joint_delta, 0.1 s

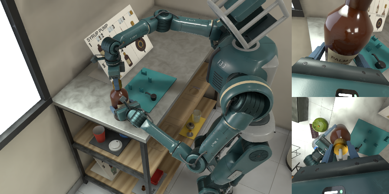R joints 101 9 -95 59 -79 93 44, 561 -38 212, 0 0 -100, 10 -99 0, 40. L joints 29 13 -34 90 -122 43 -32, 561 -38 78, 51 -78 -35, -84 -54 0, 85. Torso joints 420. Base. Camera 311 1024 1140, 8 -72 -69, -100 -5 -7

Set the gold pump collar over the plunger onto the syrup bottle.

R502497494495505497632491 L501500500499500502501490 B500500500
